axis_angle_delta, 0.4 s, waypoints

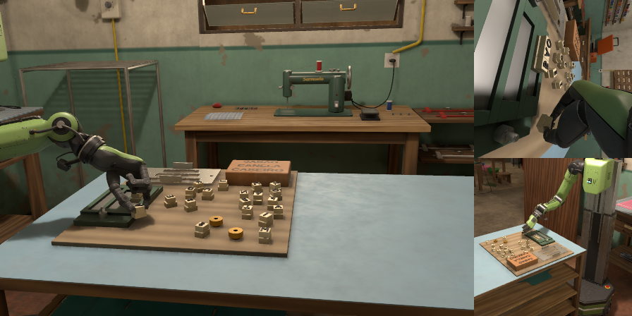R 478 -364 56, 30 -66 -69, 87 48 -8, 8, tips 15 31 124, 15 63 125, 7 44 71, -10 41 63. Base. Camera 576 -1283 407, 12 95 -27, 99 -13 -3

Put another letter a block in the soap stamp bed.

position: 3.7 1.3 -0.1; rotation: 0.00 -0.05 1.00 0.7; gripper: 0.0; thumb: 0.0 0.3 -0.1; index: 0.0 -0.2 -0.1; middle: 0.0 0.0 0.0; ring: 0.0 0.0 0.0
base: 0.0 0.0 0.0
